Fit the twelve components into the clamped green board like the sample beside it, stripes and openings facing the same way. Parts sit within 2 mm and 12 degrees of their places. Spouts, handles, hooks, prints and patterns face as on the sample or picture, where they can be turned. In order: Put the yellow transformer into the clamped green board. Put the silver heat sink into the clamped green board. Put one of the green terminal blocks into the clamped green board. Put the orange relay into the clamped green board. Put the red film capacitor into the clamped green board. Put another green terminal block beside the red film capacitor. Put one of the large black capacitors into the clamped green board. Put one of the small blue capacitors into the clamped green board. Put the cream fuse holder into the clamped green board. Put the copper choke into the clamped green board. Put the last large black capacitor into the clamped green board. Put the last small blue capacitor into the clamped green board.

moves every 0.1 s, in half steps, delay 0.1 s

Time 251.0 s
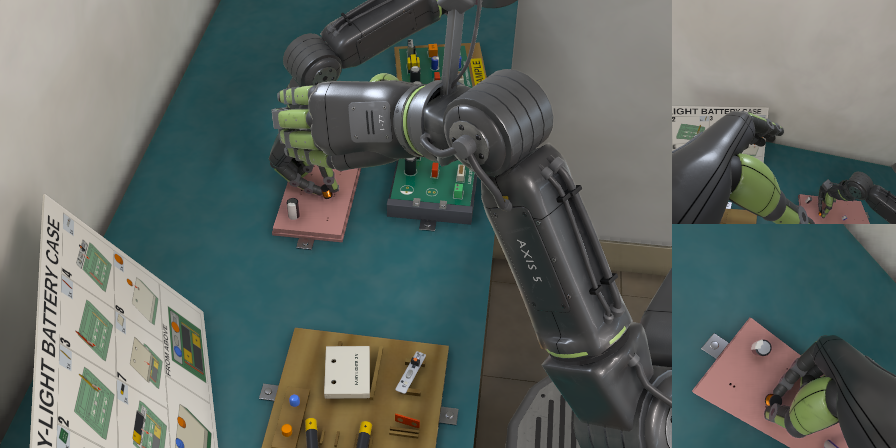C545 R480745521545589490412546515007t516525626i517548622m507545563r489543556l478542551e547674555 L496636435493555583600500509096t515512623i521394624m504394625r487393622l472396602e556673368

hold
hold
hold
hold
hold
R480480507499502504500
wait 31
R480480507500502502500
hold
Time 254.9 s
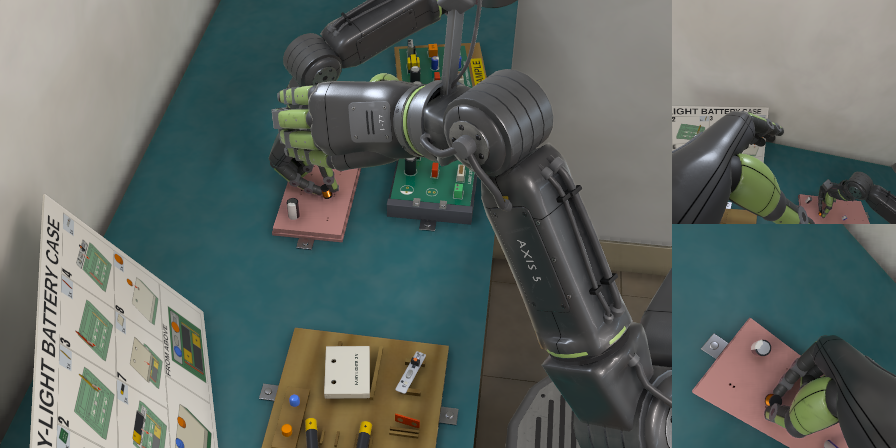C545 R480745521544589490412545515007t516525626i517548622m507545563r489543556l478542551e547674555 L496636435493555583600500509096t515512623i521394624m504394625r487393622l472396602e556673368

hold
hold
R480478507
hold
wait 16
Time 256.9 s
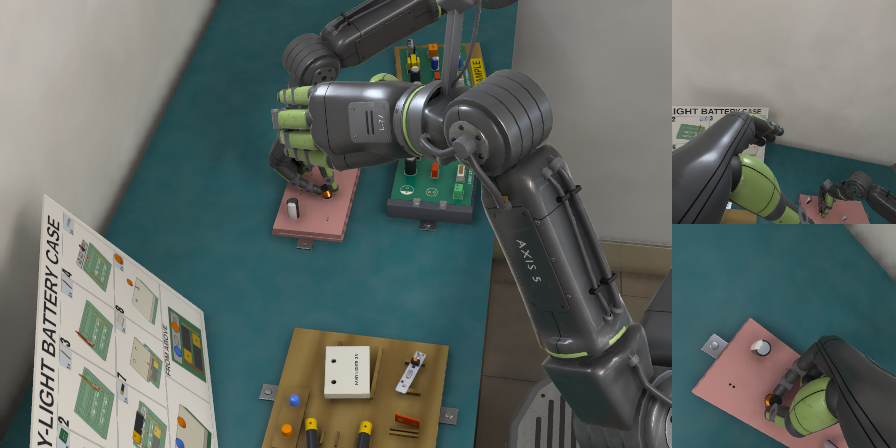C545 R480745521545589490412546515006t515525626i518548622m507545563r489543556l478542551e547674555 L496636435493555583600500509096t515512623i521394624m504394625r487393622l472396602e556673368

hold
hold
hold
hold
hold
hold
R480480505
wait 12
R480478505
hold
R478478505
hold
hold
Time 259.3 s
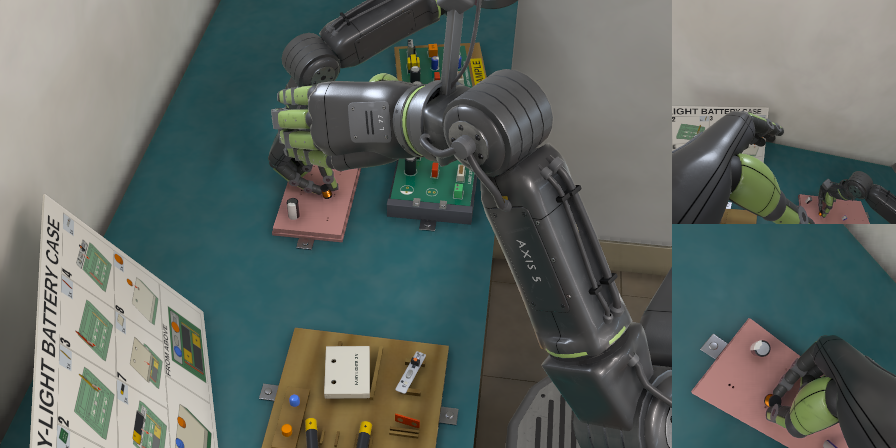C545 R479745521545589490412546515006t514525626i518547622m507545563r489543556l478542551e547674555 L496636435493555583600500509096t515512623i521394624m504394625r487393622l472396602e557673368

hold
hold
hold
hold
hold
hold
hold
hold
R480480505
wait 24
R478480505498502501500
hold
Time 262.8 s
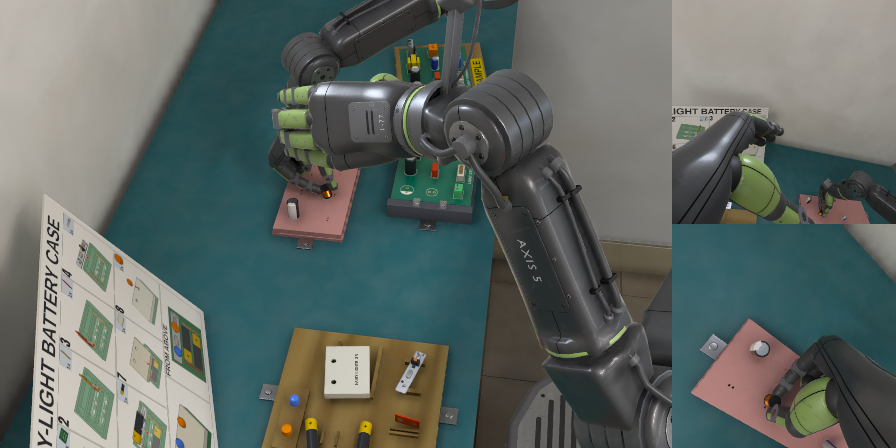C545 R479744521545589490412546515006t514525626i518547622m507545563r489543556l478542551e547674555 L496636435493555583600500509096t515512623i521394624m504394625r487393622l472396602e557673368

hold
hold
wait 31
R484480504
R489480503500502502500
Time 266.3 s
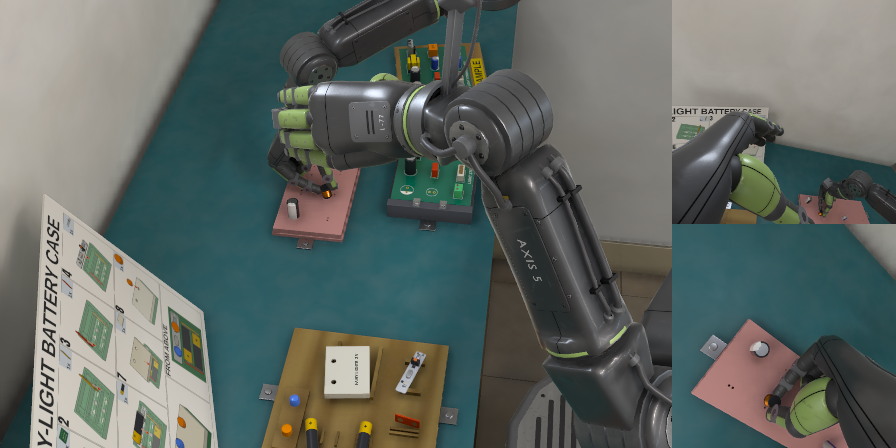C545 R479744521546588490413547515006t514524626i518547622m507545563r489543556l478542551e547674554 L496636435493555583600500509096t515512623i521394624m504394625r487393622l472396602e557673368

R493480502
R498480501
hold
hold
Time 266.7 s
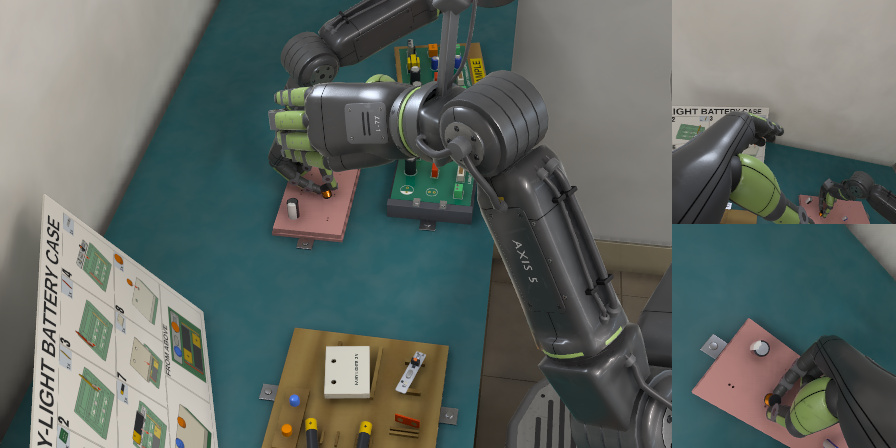C545 R479744521546588489413547515006t514526625i518548622m507545563r489543556l478542551e547674556 L495636435493555583600500509096t515512623i521394624m504394625r487393622l472396602e557673368

Rt506546478
R494482500
R496484501t504536486i505478486
R501488502498500501500t502513497i502492496
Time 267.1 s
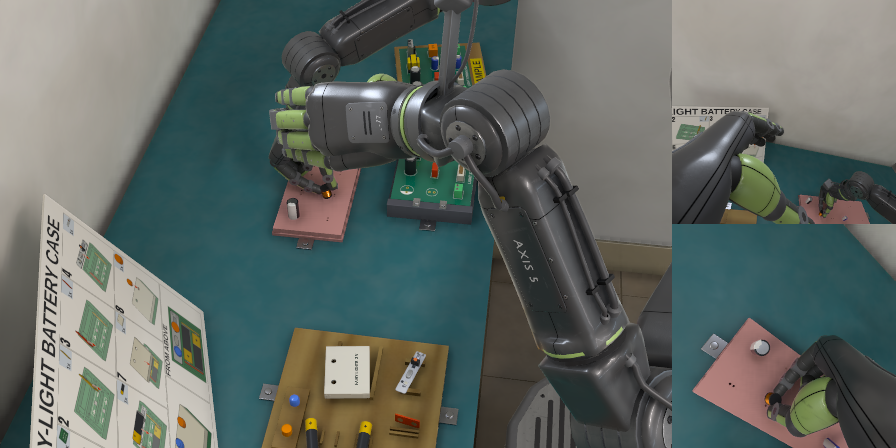C545 R480744521545589489413546515005t514527625i517549623m507545563r489543556l478542551e547674556 L496636435493555583600500509096t515512623i521394624m504394625r487393622l472396602e557673368

R508494502497498503500t500499500i500501500
R508494502499498506500t500496500i499502500
R508496500500500508500t500494500i499503500
R513496499504502516500t501494499i498512501m500499505r500500503l500499502
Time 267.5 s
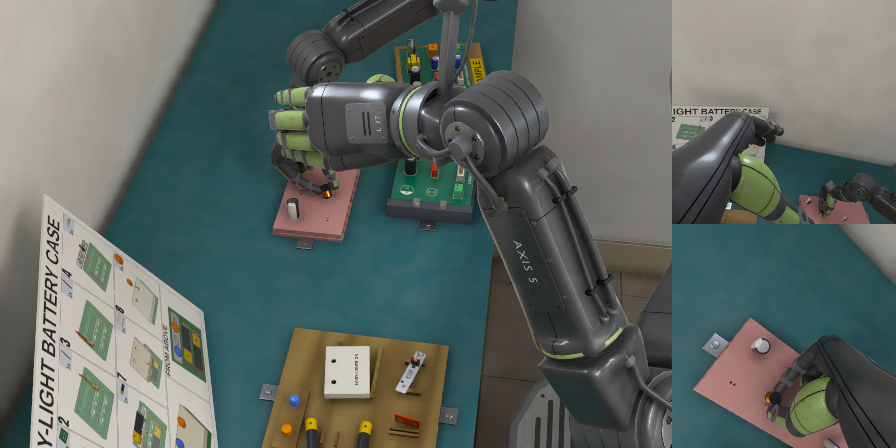C545 R480744521543590489411544514008t514526625i517553624m507545563r489543556l478542551e548673560 L495636435493555583600500509096t515512623i521394624m504394625r487393622l472396602e557673368

R515496499506502524500t501498499i498516501m500499504r500499503l501498505e511482540
R515496498507500531500t501502499i498517501m499499508r500498507l500499504
R515496498505500528500t501504500i499511501m499500504r500499504
R511498497503500519500i499508501m500501504r500500504l500500502
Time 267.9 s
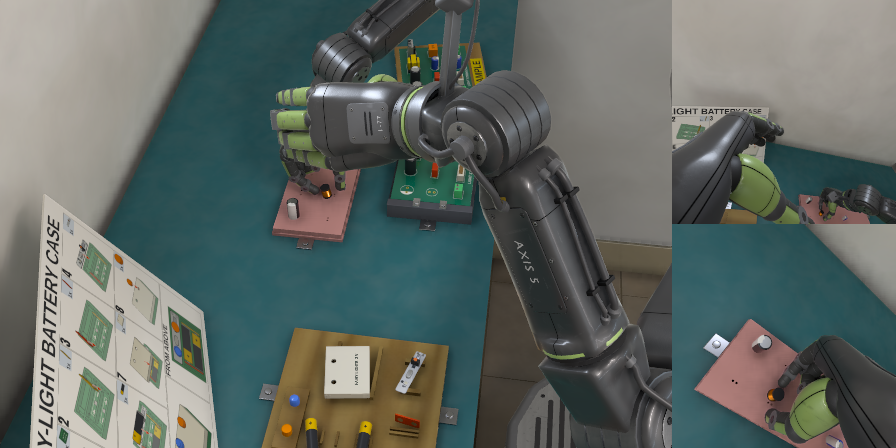C545 R482743520527596492405528516018t515522624i515565624m507544568r490541560l478540555e550670568 L496636435493555583600500509096t515512623i521394624m504394625r487393622l472396602e557673368

R506500500501500513500m500500502r500500502
Rt500501500i500503501m500500502r500500502
R502498500i500502501m500500502r500500502l501500502
Ri500501501m500500502r500500502
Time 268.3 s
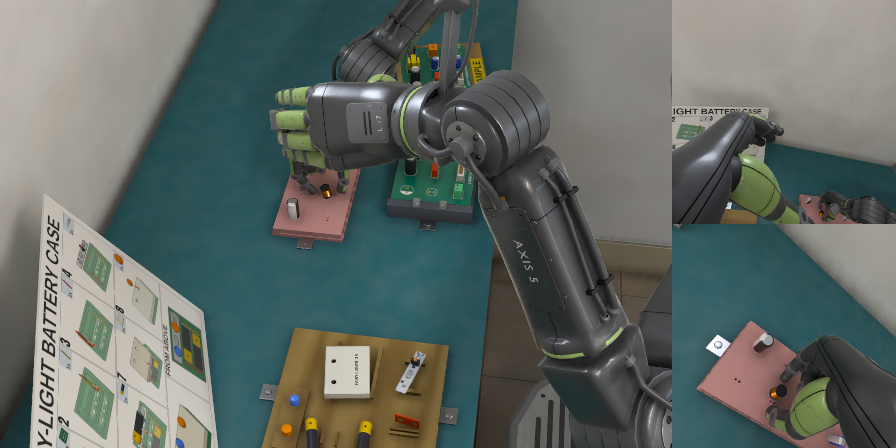C545 R483743520517598494403518517017t515525625i515571625m506544572r490541564l478540557e551669571 L496636435493555583600500509096t515512623i521394624m504394625r487393622l472396602e556673368

Ri500500501m500500502
Rt500505500i500496500r500499501l500499501
R500502500503502497500i500494500
R498504501t500505500i500493500
R500504500503502497500t500504500i500494500
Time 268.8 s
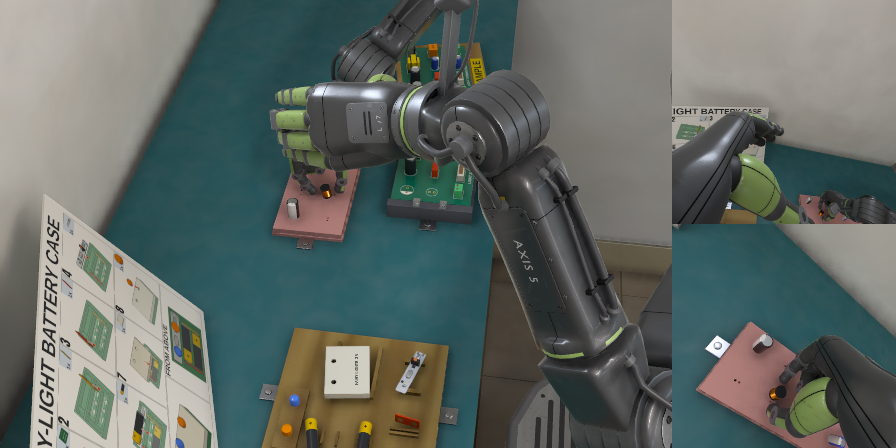C545 R482743520518598494403518517013t515528624i515569626m506544574r490540566l478539559e551669570 L496636435493555583600500509096t515512623i521394624m504394625r487393622l472396602e556673368

Rt500504500i501494500
Rt500504500i501493500
Rt500499500i501494500
Rt500499500i501494500
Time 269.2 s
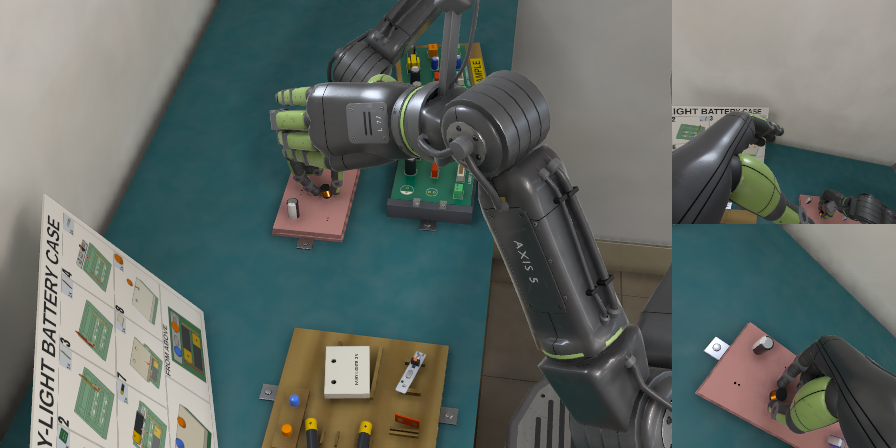C545 R482743520519598495404519519006t515532625i515562626m506544574r490540566l478539559e550669569 L496636435493555583600500509096t515512623i521394624m504394625r487393622l472396602e556673368

Rt500509497i501491497
Rt502525491i504477490m500500497r500500497l501501498
Rt505538482i507465479
Rt506540479i509463476m500500497r500500497l501501497
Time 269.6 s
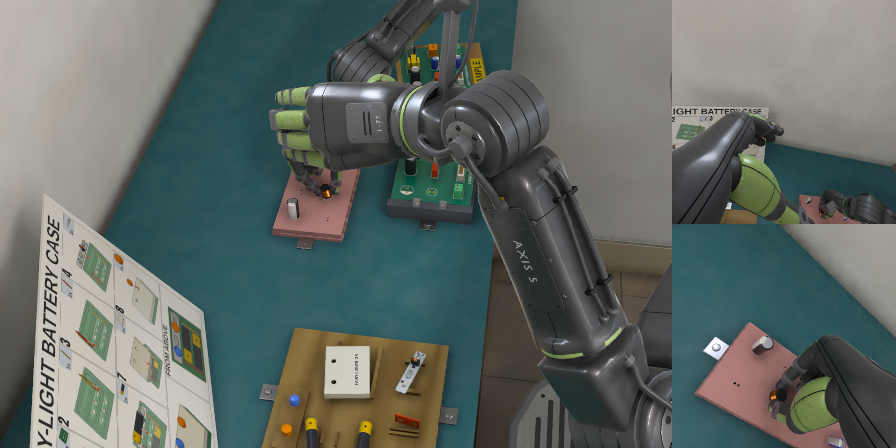C545 R482743520519598495404519519003t515533624i516558626m506544574r490540566l478539559e550669569 L495636435493555583600500509096t515512623i521394624m504394625r487393622l472396602e556673368

Ri509462476m500500497r500500497
Rm500500497l501500498
R503498503500500506500i508463477m500500497r500500497l500500498
R503496503501500513500m500500497r500500497l500500498
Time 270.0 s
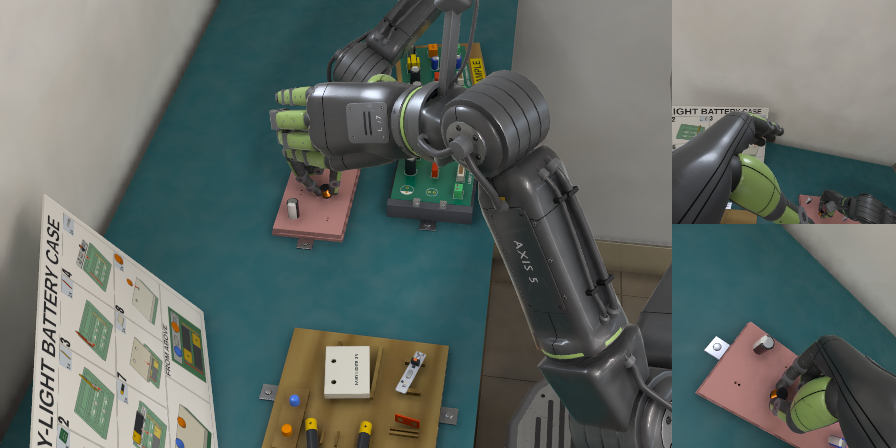C545 R482744520519598496404519519001t515535624i516557625m506544569r490540562l479540555e550669569 L496636435493555583600500509096t515512623i521394624m504394625r487393622l472396602e556673368

R503494505502500515500
R503492505502500515500t505536482i508465479m500500497r500501497l500501498
R501492504501500511500t504530487i506470484m500500497l500501498e501492504
Rt504533484i507466481r500501498l500501498
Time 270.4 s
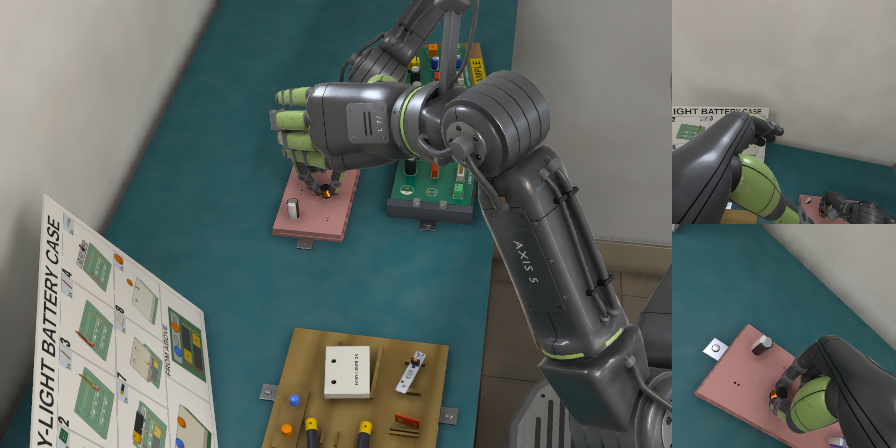C545 R482743520510599497402510519001t515535624i516558625m507544566r490540559l478540553e551669572 L496636435493555583600500509096t515512623i521394624m504394625r487393622l472396602e556673368

Rt505537481i508463478m500501497r500501498l500501498
Rt505538480i508462476
R499494504501500502500r500501499
R499492504r500502499
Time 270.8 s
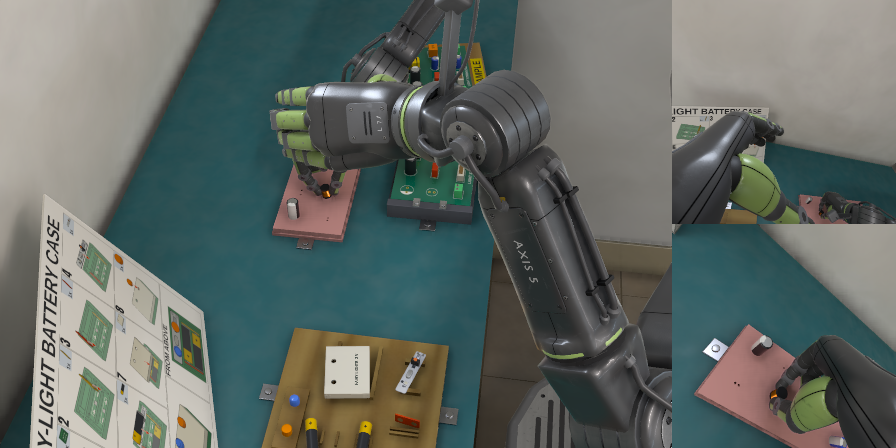C545 R482743520508600497402509519001t515535624i516558626m507545563r490542556l478542551e551668572 L496636435493555583600500509096t515512623i521394624m504394625r487393622l472396602e556673368

R499490504501500504500
hold
R499488504501500504500
hold
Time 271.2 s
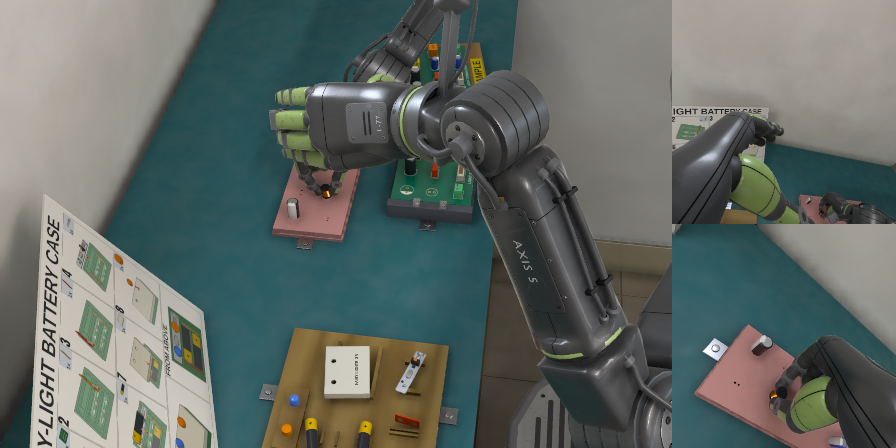C545 R482743520507600498402507518001t515535624i516558626m507545562r490543555l478542551e551668572 L495636435493555583600500509096t515512623i521394624m504394625r487393622l472396602e556673368

hold
hold
hold
R499486504
hold
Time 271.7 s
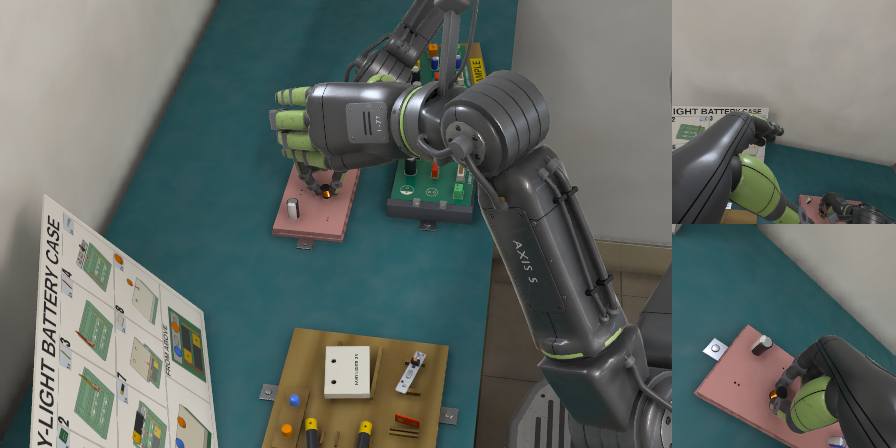C545 R482743520506600498402507518001t515535624i516558626m507545562r490543555l478542551e551668572 L496636435493555583600500509096t515512623i521394624m504394625r487393622l472396602e556673368

hold
R497486503
hold
R497484503499500504500
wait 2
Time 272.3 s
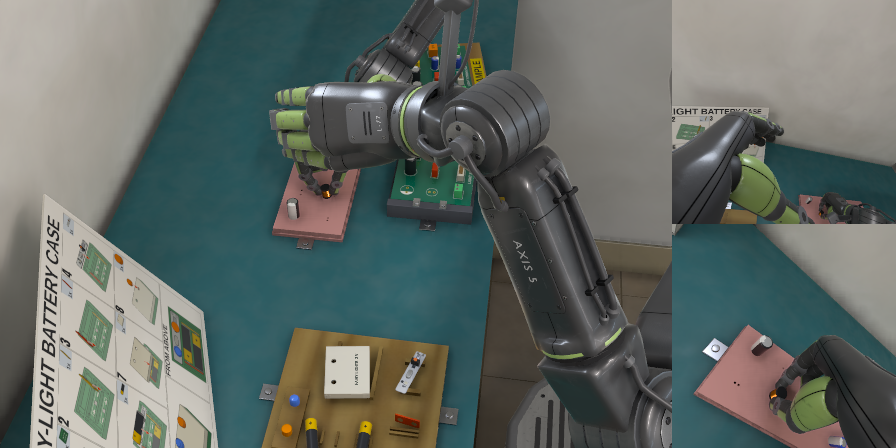C545 R482743520506600498402506518001t515535624i516558626m507545562r490543555l478542551e552668572 L496636435493555583600500509096t515512623i521394624m504394625r487393622l472396602e557673368

hold
R495482503
hold
hold
hold
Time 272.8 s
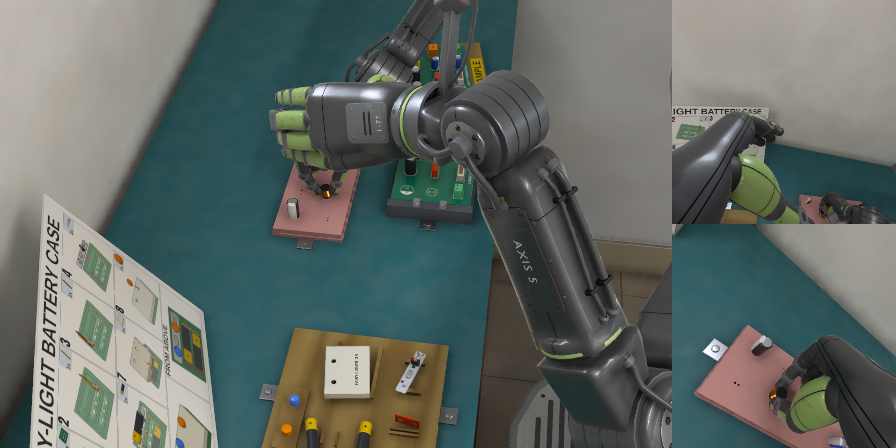C545 R482743520506600498402506518001t515535624i516558626m507545562r490543555l478542551e552668572 L495636435493555583600500509096t515512623i521394624m504394625r487393622l472396602e557673368

R497480503
hold
hold
hold
R497480503501500504500
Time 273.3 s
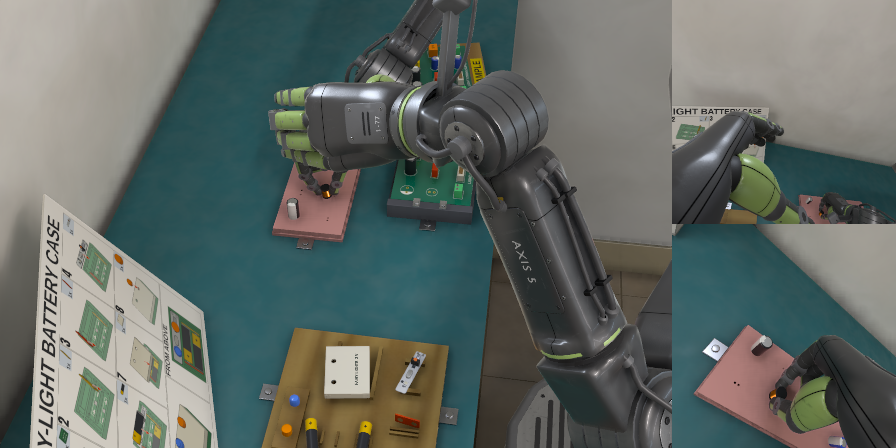C545 R482743520506600498402506518001t515535624i516558626m507545562r490543555l478542551e552668572 L495636435493555583600500509096t515512623i521394624m504394625r487393622l472396602e557673368

hold
hold
R495478503
hold
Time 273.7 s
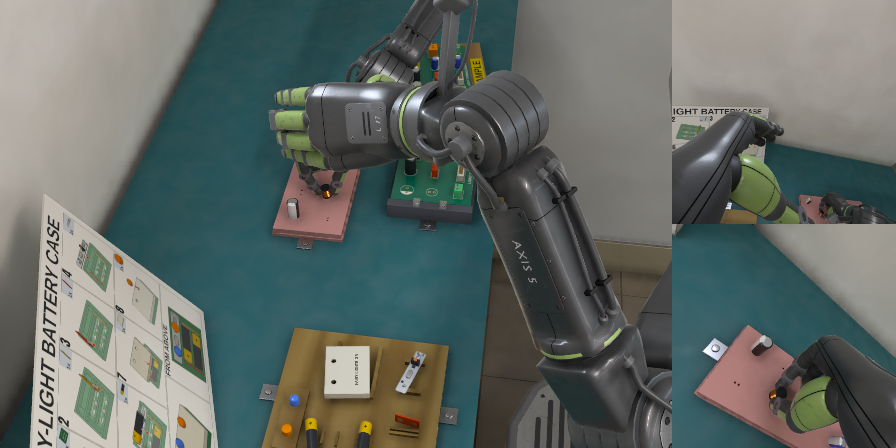C545 R482743520505600498402506518001t515535624i516558626m507545562r490543555l478542551e552668572 L495636435493555583600500509096t515512623i521394624m504394625r487393622l472396602e557673368

hold
hold
hold
R493476502
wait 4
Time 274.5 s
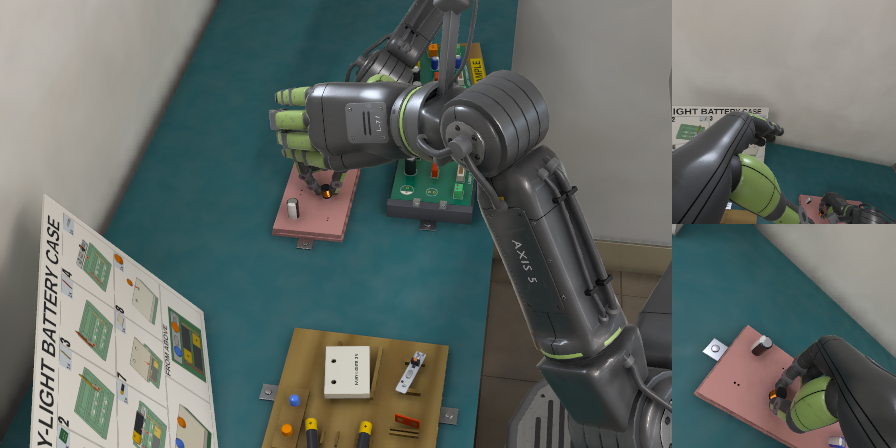C545 R482743520506600498402506518001t515535624i517558626m507545562r490543555l478542551e552668572 L495636435493555583600500509096t515512623i521394624m504394625r487393622l472396602e557673368

R495474503
hold
Rt506539479
R495472503
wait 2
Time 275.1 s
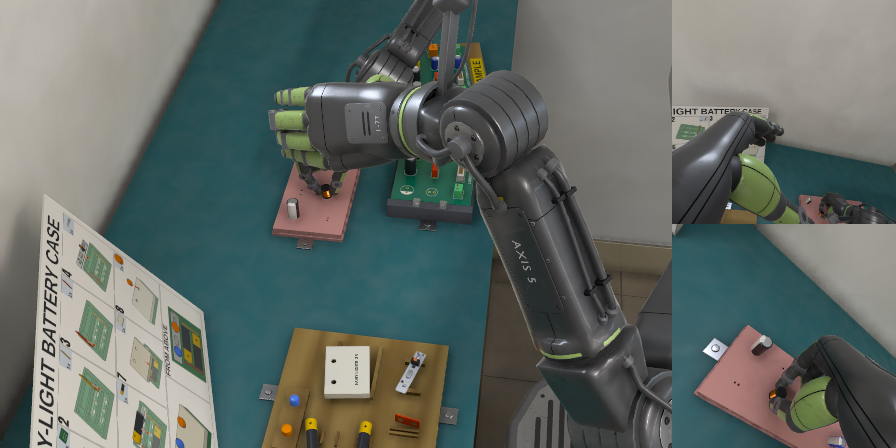C545 R482743520506600498402506518001t516535624i517558626m507545562r490543555l478542551e552668572 L495636435493555583600500509096t515512623i521394624m504394625r487393622l472396602e557673368

hold
hold
hold
hold
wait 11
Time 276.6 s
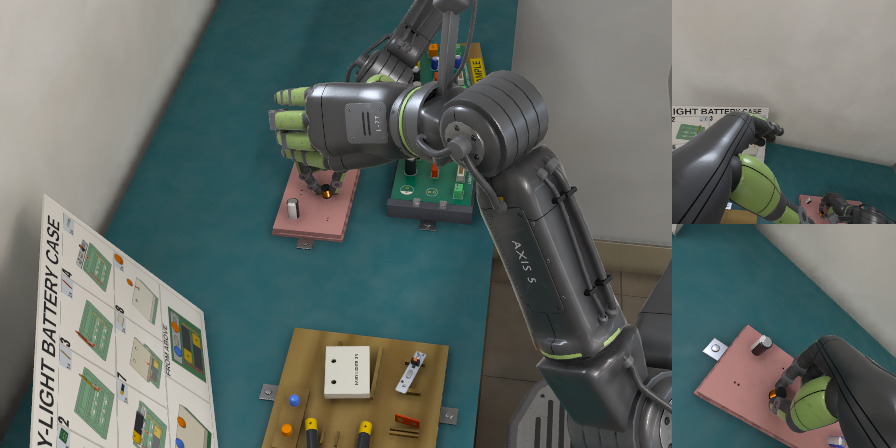C545 R482743520506600498402506518001t516535624i517558626m507545562r490543555l478542551e552668572 L495636435493555583600500509096t515512623i521394624m504394625r487393622l472396602e557673368

hold
hold
hold
hold
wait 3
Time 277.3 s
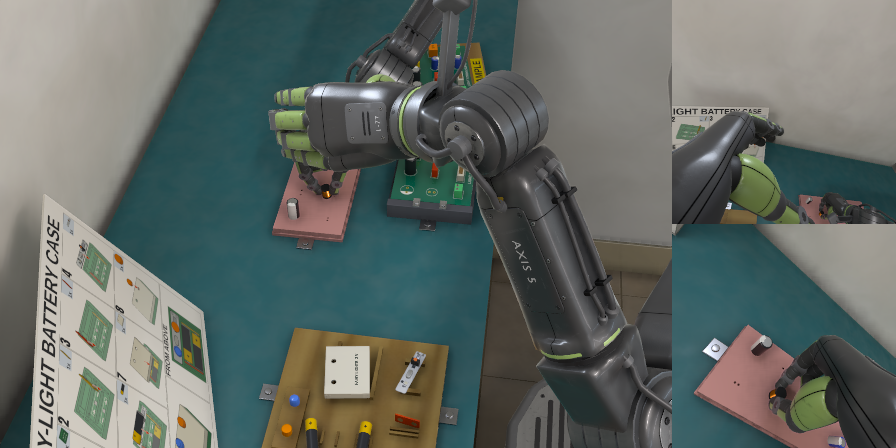C545 R482743520506600498402506518001t516535624i517558626m507545562r490543555l478542551e552668572 L495636435493555583600500509096t515512623i521394624m504394625r487393622l472396602e557673368

hold
hold
hold
hold
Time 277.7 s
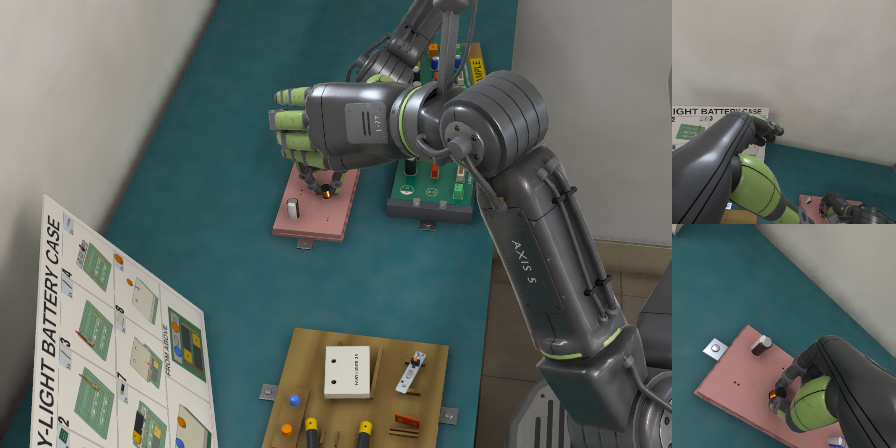C545 R482743520506600498402506518001t516535624i517558626m507545562r490543555l478542551e552668572 L495636435493555583600500509096t515512623i521394624m504394625r487393622l472396602e557673368

hold
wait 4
R493472502500502506500
hold
R495470503499500506500
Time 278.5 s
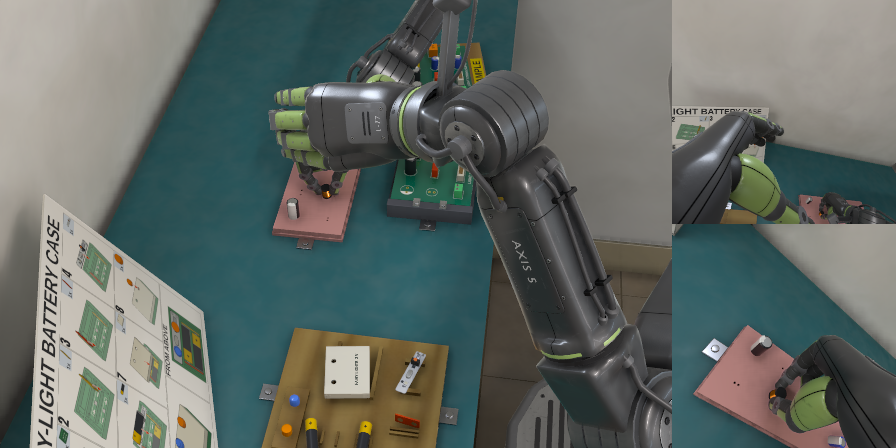C545 R482743520505600499402505519001t516535624i517558626m507545562r490543555l478542551e552668572 L495636435493555583600500509096t515512623i521394624m504394625r487393622l472396602e557673368

R493470502499500506500
hold
hold
R493470502
R493470502500500506500
